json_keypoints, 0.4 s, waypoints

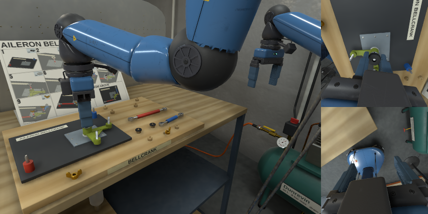R 417 -195 132, 0 0 -100, 0 -100 0, 94. L 406 433 79, 0 0 -100, 99 10 0, 28. Camera -108 415 308, 87 -33 -37, -35 -94 2
{"right": {"points": [417.3, -195.1, 251.6, 417.3, -138.0, 131.6, 417.2, -252.0, 131.6]}, "left": {"points": [405.9, 432.7, 199.1, 430.3, 435.5, 79.2, 382.2, 430.6, 79.1]}}

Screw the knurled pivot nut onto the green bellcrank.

{"right": {"points": [417.4, -195.2, 251.6, 417.5, -138.1, 131.6, 417.3, -252.1, 131.6]}, "left": {"points": [406.0, 433.2, 197.8, 413.0, 425.6, 77.9, 399.9, 440.7, 77.8]}}
